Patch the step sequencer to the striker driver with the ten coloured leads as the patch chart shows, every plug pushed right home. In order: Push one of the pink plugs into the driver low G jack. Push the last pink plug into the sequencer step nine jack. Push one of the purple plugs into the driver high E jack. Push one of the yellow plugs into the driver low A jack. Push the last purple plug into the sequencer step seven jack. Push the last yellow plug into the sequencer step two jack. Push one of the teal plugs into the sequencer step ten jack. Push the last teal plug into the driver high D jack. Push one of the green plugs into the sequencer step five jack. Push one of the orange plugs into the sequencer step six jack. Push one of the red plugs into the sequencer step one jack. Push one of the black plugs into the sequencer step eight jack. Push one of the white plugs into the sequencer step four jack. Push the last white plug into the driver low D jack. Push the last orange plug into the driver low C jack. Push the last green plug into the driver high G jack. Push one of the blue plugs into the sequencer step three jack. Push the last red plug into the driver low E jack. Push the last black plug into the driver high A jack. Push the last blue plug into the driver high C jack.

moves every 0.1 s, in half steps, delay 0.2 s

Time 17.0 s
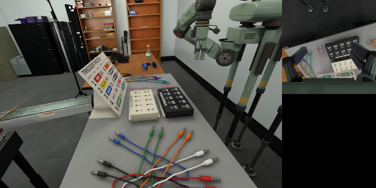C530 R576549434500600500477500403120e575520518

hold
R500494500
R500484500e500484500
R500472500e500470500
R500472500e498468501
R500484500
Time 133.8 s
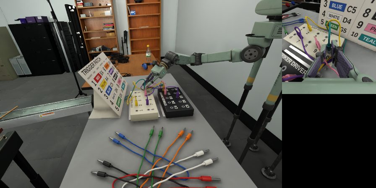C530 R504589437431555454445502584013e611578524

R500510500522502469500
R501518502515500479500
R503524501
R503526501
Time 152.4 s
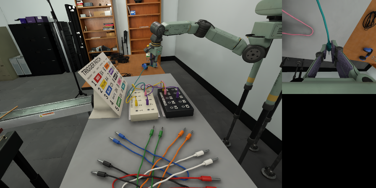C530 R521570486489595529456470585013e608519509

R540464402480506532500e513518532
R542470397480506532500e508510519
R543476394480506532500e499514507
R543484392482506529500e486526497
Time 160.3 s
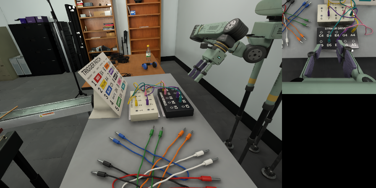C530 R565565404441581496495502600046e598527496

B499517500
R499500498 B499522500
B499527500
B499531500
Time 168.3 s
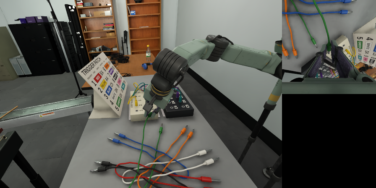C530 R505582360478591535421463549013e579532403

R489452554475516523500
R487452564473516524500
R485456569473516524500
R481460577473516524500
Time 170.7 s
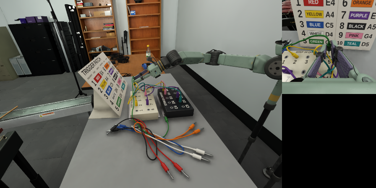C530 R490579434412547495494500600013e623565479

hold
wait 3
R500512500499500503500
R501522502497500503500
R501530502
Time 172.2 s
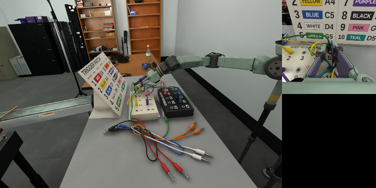C530 R490588435415552494494501600013e622568478

R498508501504500462500
R500512500503500475500
R500522500
R500532500
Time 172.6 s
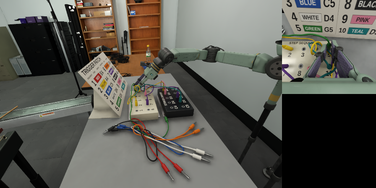C530 R490589435433575495494501600013e612556473

R500536500
R498538501
R498528501
hold
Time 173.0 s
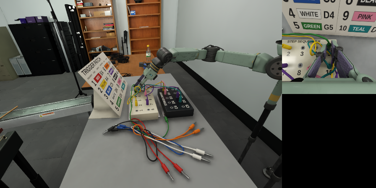C530 R490592435433575496495501600013e613557473

hold
R498526501500500489500
R497530499502500478500
R497532499501500476500
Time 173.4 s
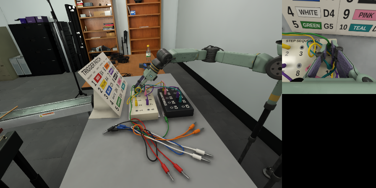C530 R490592435433575496494501600013e612557473

R497532499502502484500
hold
hold
R497516499498500496500
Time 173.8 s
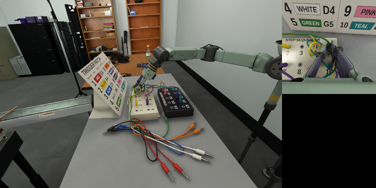C530 R490592435440580496495501600013e609555470

R499502498500500500510
R499498498500500500508
hold
hold
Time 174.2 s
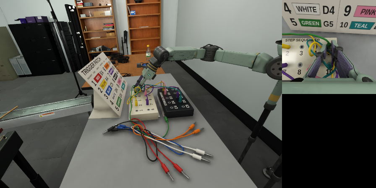C530 R490592435440580497495501600016e609555471

R502498499
R509486501
R520470503
R534454504
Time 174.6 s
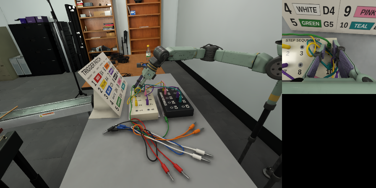C530 R490592434440580496495501600021e609554471

R540446503
R539440501
R532440500
R531426492504498494500
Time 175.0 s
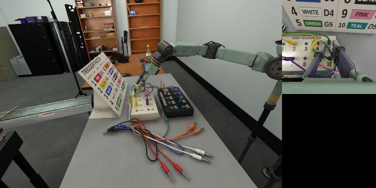C530 R497582435440580497495501600021e615549474

R535410479507496486524
R540412456515494472500
R547424436520492459500
R552446416521492457500
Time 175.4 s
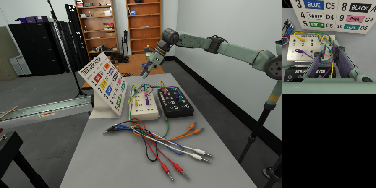C530 R503569433443582498494499600021e616541474

R559464407520494459500
R561486406519494466500
R562498404516494470472
R562510404514494471500
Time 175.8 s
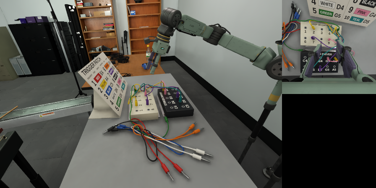C530 R513556418467594507487488599045e606525460

R561516406513496473500
R561524404514496475500
R561530406514496475500
R558536410512496476500
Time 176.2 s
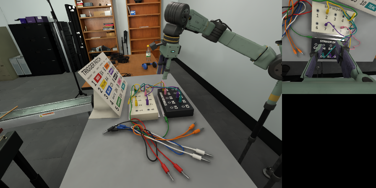C530 R527558395488598517480481596030e596519444

R556540410512496476500
R557546412512494476500
R555552413511494474500
R551560419513496473500
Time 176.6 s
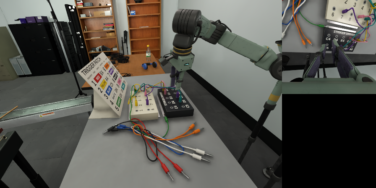C530 R538565376504597526473476593017e588521430

R548566420515496472500e471520412
R543574431515494472500e475522413
R539582437513494473500e481524415
R526582457509496479500e484532440
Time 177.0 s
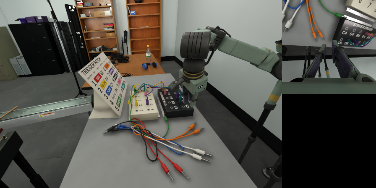C530 R547576362519592534467474591017e583525418

R514570477504498490500e488528466
R507552491e493520488
R503536497e498504494
R499520498e503492497
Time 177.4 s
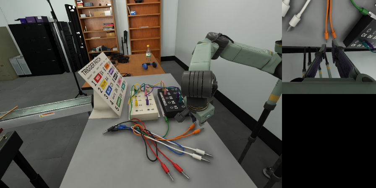C530 R553592352531586541460473587017e579531404

Re503490497
R500502500
hold
hold
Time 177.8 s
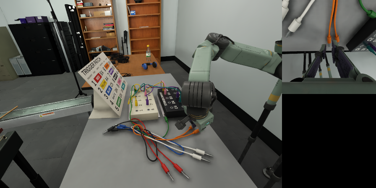C530 R553597351531586541460473587017e579531403

hold
hold
R497514503501500497500
R494528507
R493534509
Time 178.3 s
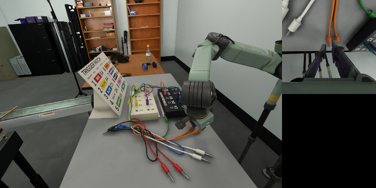C530 R553598352532586541460473587017e579531403

R495528509
R498520505
R499516503
R499512503
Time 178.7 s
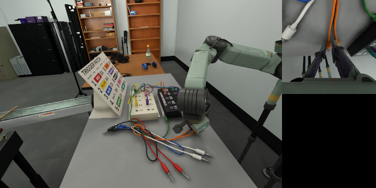C530 R552604353532585541459473587017e578534404

R499510503
hold
hold
R500502500500500500483
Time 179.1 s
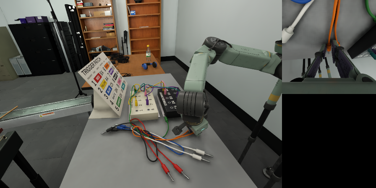C530 R552606354532585541459473587017e578535404

hold
hold
hold
hold
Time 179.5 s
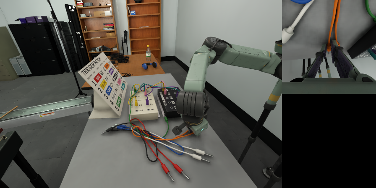C530 R552606354532585541459473587014e578535404

hold
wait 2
R500486500
R500468500
R501442502497500503500
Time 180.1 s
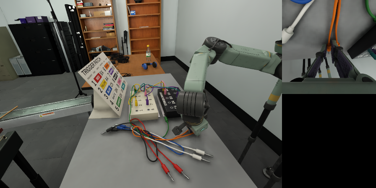C530 R552606354532585541459473587013e578535404

R499428503493498509500
R498422505488494518500
R497428508482492525500
R492434512479490528500
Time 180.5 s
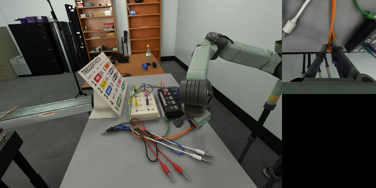C530 R552596354529587539460474588013e580529406

R489438515477490529500e530464574
R485444517477492529500e524486576
R478446520477492529500e521502578
R471446525479492528500e520512576
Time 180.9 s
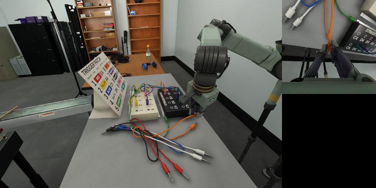C530 R550580356506596526458479588013e588518423

R466448529478494531500e518524577
R460452534478494531500e523522577
R454456536478494531500e529514572
R449460538478494531500
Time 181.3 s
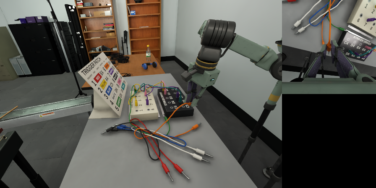C530 R545571361487598513458483589013e591520435

R445464540476494531500
R443472540476494531500
R440478544476496531500
R440486544476496531500
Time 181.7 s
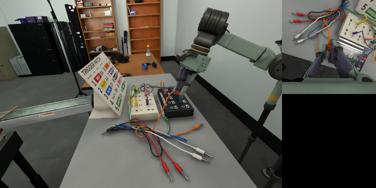C530 R535562369465594497457487589013e598523449

R440494544476496531500
R445502540478496531500
R445510540477498533500
R451520535476498531500
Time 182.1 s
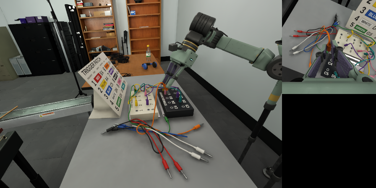C530 R523559378446582481457492590013e605532462

R455530533476498531500
R462542528476498531500
R469554524478500531500
R478564515484500524500
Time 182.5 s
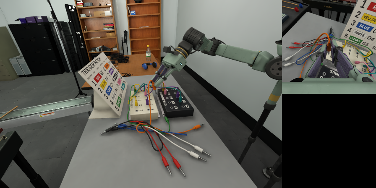C530 R513562386430564468456497590013e611547472

R486566508490500513500
R494554502496500506500
R499538503
R501520502500500500500
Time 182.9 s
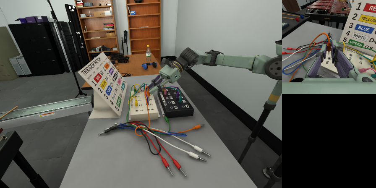C530 R508574389421548461456500590013e617567476

hold
hold
hold
hold
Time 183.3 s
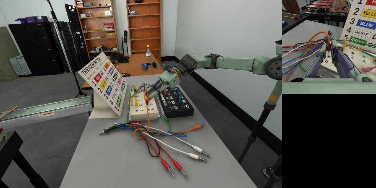C530 R508579390421547461456500590013e619571476

hold
hold
R500510500499500503500
R500522500499500507500
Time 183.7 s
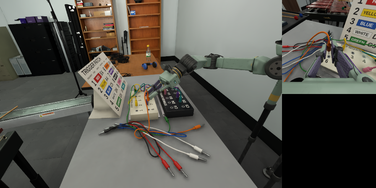C530 R508579389421547461456500590013e619571476

R500528500
R500528500
R500526500
R500526500501500497500
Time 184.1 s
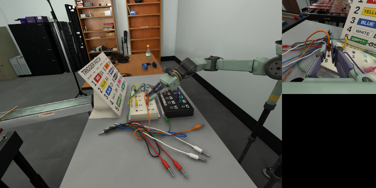C530 R508583389419544461456499590013e620575476

R500520500506500487500
R500514500512500476500
R498506501516500470500
R499506498518500465500
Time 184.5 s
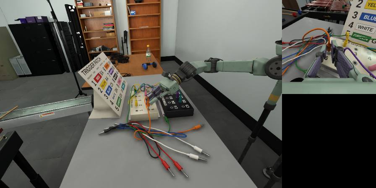C530 R508588389421547461456499590013e620577475

R497508499520500464500
R499506498519500466500
R500510500513500478500
R500520500
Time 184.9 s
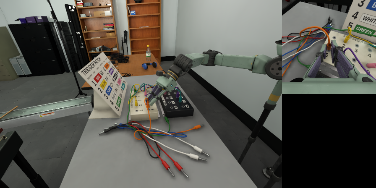C530 R507589389436570469455500589013e609559470

R500528500
R498532501
R498534501
R498526501
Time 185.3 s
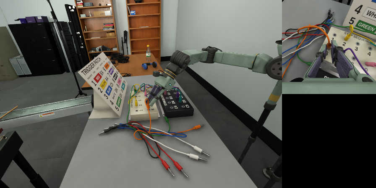C530 R508590389440575471455499590013e608558469

hold
hold
hold
hold
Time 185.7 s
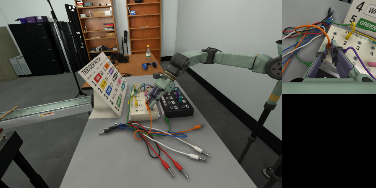C530 R507592389440574471455499589013e608559470

hold
R497524499
R497528499
R497532499
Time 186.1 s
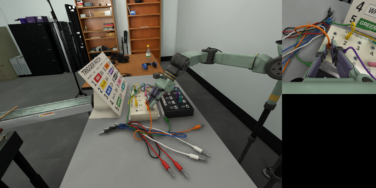C530 R507592389440574471455499589013e608559470

hold
hold
hold
hold
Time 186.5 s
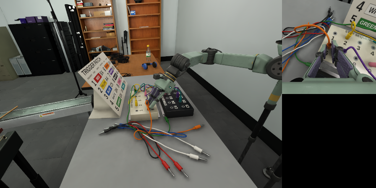C530 R507593389439574470455499589013e608560470

R498512501501500497500
R498502501500500500510
R500498500500500500508
hold
R499496498
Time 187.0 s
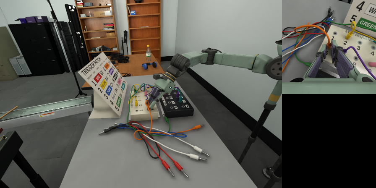C530 R507593389439574470455499590015e609560470

R500498500
R509488505
R522474511
R533460517
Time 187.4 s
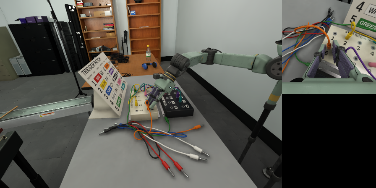C530 R507593389439574470455499590021e608560470

R539452521
R536452520
R533454517
R532442515
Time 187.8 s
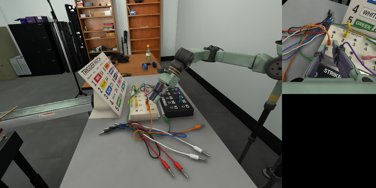C530 R513585392439574471456499590021e613556474

R530426516500500500524
R516426508
R500440500
R491468495
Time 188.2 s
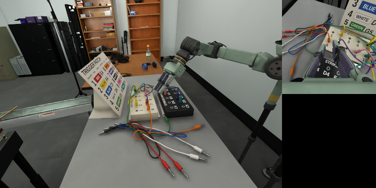C530 R521571396439573471456499590022e619548477

hold
R500500500
hold
hold
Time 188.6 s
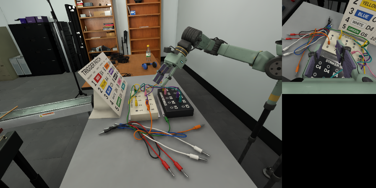C530 R520565395439574471456499590045e617546475

hold
hold
hold
R499502503
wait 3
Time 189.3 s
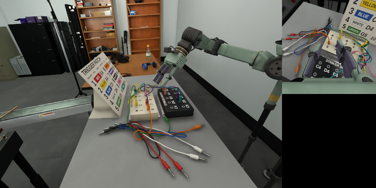C530 R520565395439574470456499590045e618546476

hold
B501505500
B504513500
B507523500
B509530500
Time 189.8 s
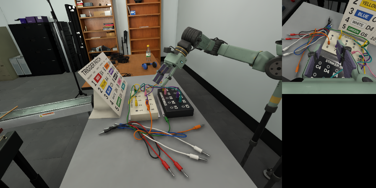C530 R519565395439574470456499590045e617546475

B510536500
B511537500
B511537500
B509531500
